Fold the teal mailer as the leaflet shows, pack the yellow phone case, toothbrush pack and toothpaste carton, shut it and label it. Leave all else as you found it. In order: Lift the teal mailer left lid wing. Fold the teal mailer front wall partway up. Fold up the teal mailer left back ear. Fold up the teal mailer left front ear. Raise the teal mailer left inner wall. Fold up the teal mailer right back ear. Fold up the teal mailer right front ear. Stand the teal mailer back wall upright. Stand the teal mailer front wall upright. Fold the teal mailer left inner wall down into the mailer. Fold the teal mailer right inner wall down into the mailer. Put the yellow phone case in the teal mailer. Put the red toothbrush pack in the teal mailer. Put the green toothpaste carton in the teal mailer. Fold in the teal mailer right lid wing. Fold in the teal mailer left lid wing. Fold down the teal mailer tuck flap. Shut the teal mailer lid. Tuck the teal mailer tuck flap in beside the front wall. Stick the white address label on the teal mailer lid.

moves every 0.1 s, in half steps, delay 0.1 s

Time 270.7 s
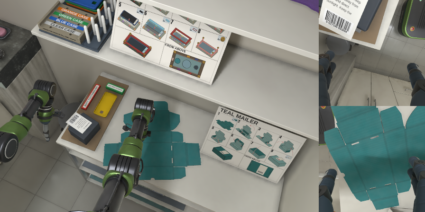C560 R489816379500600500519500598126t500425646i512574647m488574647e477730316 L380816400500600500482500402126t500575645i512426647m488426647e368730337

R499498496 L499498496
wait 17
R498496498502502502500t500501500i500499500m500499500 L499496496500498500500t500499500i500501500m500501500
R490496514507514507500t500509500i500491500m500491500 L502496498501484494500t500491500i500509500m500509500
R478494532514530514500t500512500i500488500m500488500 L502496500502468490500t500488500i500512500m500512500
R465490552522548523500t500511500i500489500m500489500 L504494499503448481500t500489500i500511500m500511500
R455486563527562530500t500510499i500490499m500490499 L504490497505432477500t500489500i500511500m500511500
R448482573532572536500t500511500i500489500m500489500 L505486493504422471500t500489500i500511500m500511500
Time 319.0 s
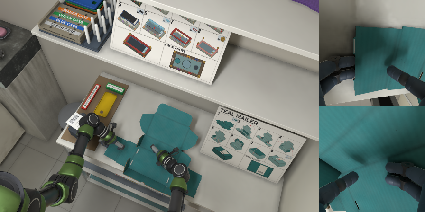C560 R511846373476587543562548438043t500469629i512530630m488529631e516782257 L453848385521597491589477460049t500533630i512467631m488467631e415777315

L504476497488500472500i500503500
L508476497488500475500
L508474497490500477500i500503499m500503500
L508474499491500479500i500501500m500501500
L510468497491500481500
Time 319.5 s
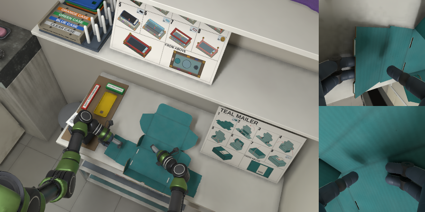C560 R511846373476587543562548437043t500469629i512530630m488529631e516782257 L455843384539590483582457463046t500533630i512469631m488469631e413776318

L513466494492500485500i500499500
L513474494495500491500m500499500
L510486497497500494500
hold
Li500501500
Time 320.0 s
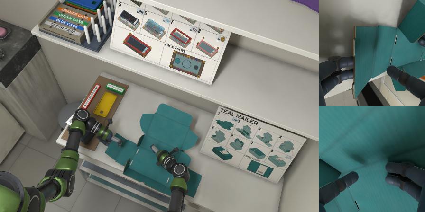C560 R511846373476587543562548437043t500469629i512530630m488529631e516782257 L457838383547586479578449465048t500533630i512468631m488468631e412776318

Lm500501500
hold
L508494497502500498500t500498500
L521486491505502493500t500495498i500504499m500504499
L532472483513502490500t500491496i500507498m500507498
L535454479521502489500t500491496i500507498m500507498
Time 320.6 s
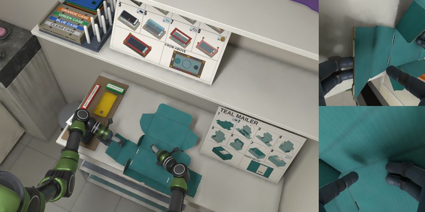C560 R511846373476587543562548437043t500469629i512530630m488529631e516782257 L458836383549585480577447463043t500530629i512469630m488469630e413777316

L541440476527500492500t500503502i500500501m500499501
L548436472530498499500i500497501
L558442469529496506500i500497501
L568450466527496506500i500499500
L574460465523496505500
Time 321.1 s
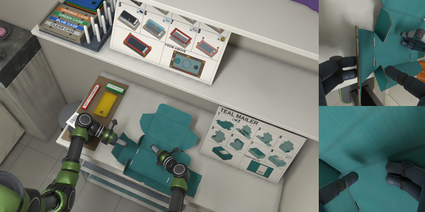C560 R511846373476587543562548437043t500469629i512530630m488529631e516782257 L468824378550587498576455454044t500531630i512469631m488470631e414782301

L575470462520498501500
L577480462520498497500
L579488462519500495500i500501500
L579500462517500493500m500501500
L577512462517500491500
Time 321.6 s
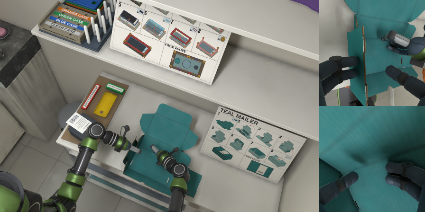C560 R511846373476587543562548438043t500469629i512530630m488529631e516782257 L484819370550586512577463449044t500531630i512469631m488469631e414784291

L549508474513500490500
L500490498508502489500
L455474521m500502499
L428468533501502494500
L428466535
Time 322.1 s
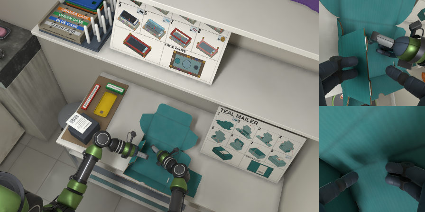C560 R511846373476587543562548438043t500469629i512530630m488529631e516782257 L487817368555581518574462445044t500531630i512470631m488470631e413784288

L440460529500502498500
R497512494507500505500 L470466519498496500500
R501492496507504505500 L509482507496488501500m500500501
R515474504506500501500 L546508497494476499500
R534458513507490495500 L568532492490468498500
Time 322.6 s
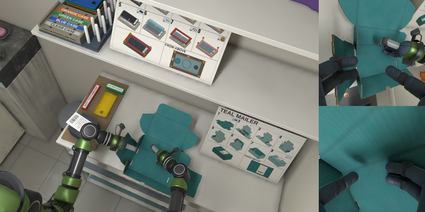C560 R511845373476587544561548437044t500469629i512530630m488532633e516782256 L480811373556581519576460449043t500531630i512470631m488471630e413784289

R564444519508472485500m500504501 L573552489489462496500
R593442516508454474500m500494497 L571566489489458494500
R614450505511440466500m500492496 L567576490489456494500
R624466487519430463500m500493496 L561584491487456494500
R621484472525424462500m500496498 L553586492487456494500
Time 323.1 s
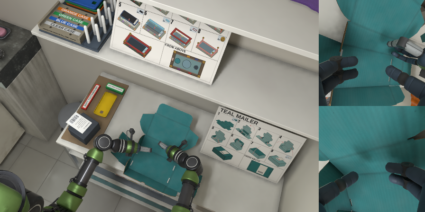C560 R527835376478587543582540460045t500469629i512530630m488533632e524779266 L495823372552581527585454476043t500531630i512470631m488471631e412784284

R613504459527420462500 L543586491489458494500
R599524457527420462500 L531578491491460495500
R581544458527422466500 L517568491491466495500
R557556465525424468500 L505548493493474495500
R533560475524428472500 L499528496
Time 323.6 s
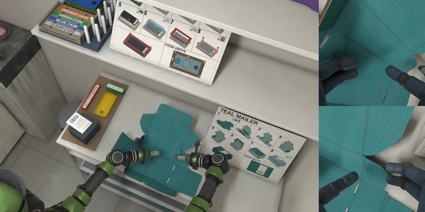C560 R550839368475584548597517520043t500469629i512530630m488530631e537772275 L503840371546582534586450505043t500531630i512470631m488471631e412784282

R514554484523436476500
R502542488519446481500
R497528490512462486500
R495514495507478491500
hold
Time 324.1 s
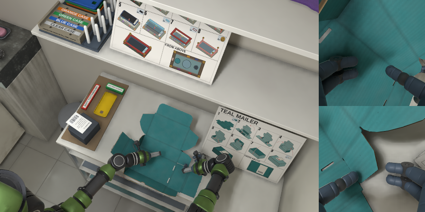C560 R552849365468582548582498558043t500469629i512530630m488530631e542766283 L503842371545582535585449509043t500531630i512470631m488471631e412784282

hold
hold
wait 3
L498498498
Rm500500501 L496498499
hold
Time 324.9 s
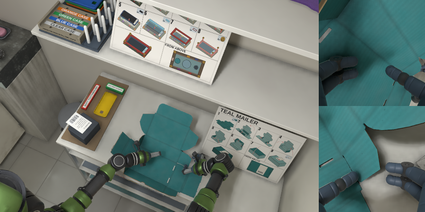C560 R552849365468582548580496560043t500469629i512530630m488530630e542766283 L503842371545582535585449509043t500531630i512470631m488471631e412784282

hold
hold
R484498504 L502510498
R471498508 L504520497500498500500
R460498514 L506528497
R455496511502500502500 L506530497
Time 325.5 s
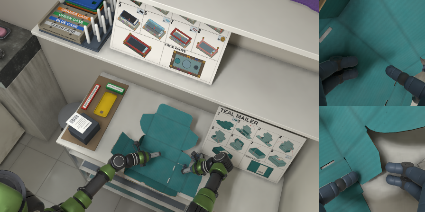C560 R550849367468582548580496560043t500469629i512530630m488530631e540767283 L503844370545582535585449509043t500531630i512470631m488471631e413784283

R457484494517504504500 Lm500499500
R462474473531510505500
R465472453542514508500 L504520497m500497502
R464474447546516507500 Lm500495503
R456478448537514503500 Lm500495504
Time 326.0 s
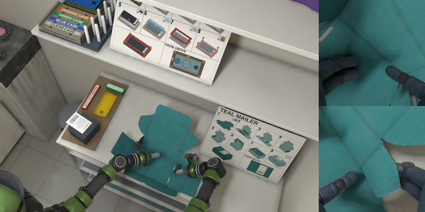C560 R541845363469571563584489554044t500469629i512531631m488530631e529778265 L503846371543583535587451510042t500531630i512470631m488473628e414784284

R447482457524510496500 L503516495m500494505
R436484481511506492500i500497499
R432486506506504489500 Lm500494505
R436494530504504489500i500496499
R444504545505504491500 Lm500494505
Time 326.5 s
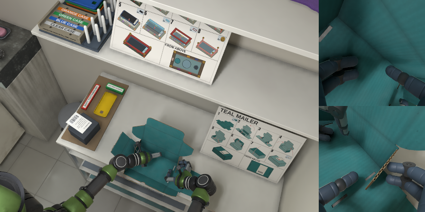C560 R529841358476563574586479546044t500469629i512532631m488530631e519783250 L503846371542584535587452510043t500531630i512470631m488472630e414784284

R458518555505504491500i500497499
R468526557505502491500
R479530550503502493500 Lm500493504
R488528540501502496500
R496520525i500501501
